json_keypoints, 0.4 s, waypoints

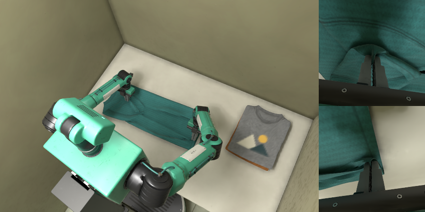R 493 -118 33, -51 -5 -86, 9 -100 1, 2. L 476 398 50, -26 -3 -97, 10 -99 0, 4. Base. Camera 6 -495 1792, 28 35 -89, 58 -80 -13
{"right": {"points": [553.8, -111.8, 135.9, 492.1, -106.9, 32.5, 494.1, -129.0, 32.6]}, "left": {"points": [507.7, 401.5, 165.4, 477.7, 386.2, 49.6, 475.2, 410.2, 49.6]}, "base": [0.0, 0.0, 0.000]}

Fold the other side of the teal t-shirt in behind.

{"right": {"points": [554.1, -111.3, 135.8, 492.3, -105.0, 32.4, 494.6, -130.0, 32.5]}, "left": {"points": [513.1, 402.3, 161.7, 482.0, 386.2, 46.3, 479.3, 411.8, 46.3]}}
